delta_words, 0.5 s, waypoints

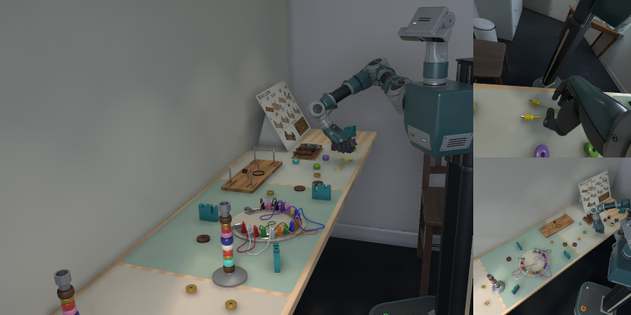R 421 654 1937, 18 97 18, 67 1 -74, 9, tips 18 30 106, 18 64 108, 7 43 75, -10 40 66, -22 39 59. Base. Camera 699, -2 32 95, 100 6 0

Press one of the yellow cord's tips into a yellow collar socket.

R right 10 down 11 away 11 tipaway 1 ccw 3 tipright 2 open 1t500500500i500500500m500500500r500500499l500500500 B500500500
